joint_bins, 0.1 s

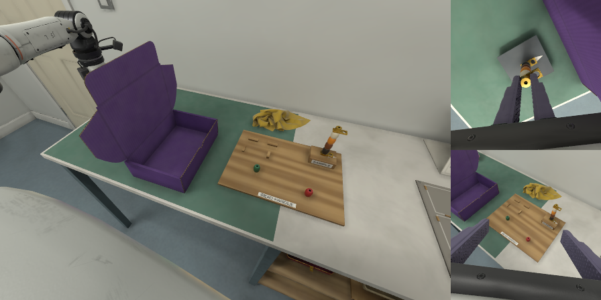R joints 72 62 -20 134 -82 89 35, 397 -168 428, 57 52 -64, 61 -78 -9, 128. L joints 102 65 -111 45 -79 87 -36, 470 640 162, 0 0 -100, -25 -97 0, 17. Torso joints 387. Base. Head 27 47. Camera 141 36 555, 61 31 -73, 45 -89 0

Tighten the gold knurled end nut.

128 128 128 128 128 128 128 255 133 127 117 127 135 126 88 18 128 128 128 128 128 128
